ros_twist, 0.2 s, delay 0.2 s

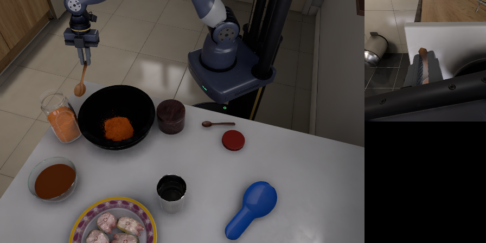R 581 -127 119, 16 16 -97, -87 48 -6, 12. Camera 680 792 909, -29 -51 -81, -88 48 2

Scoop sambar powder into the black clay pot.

twist: {linear: {x: 0.086, y: -0.007, z: 0.262}, angular: {x: -0.45, y: -0.10, z: 0.59}}
gripper: {position: 0.000}
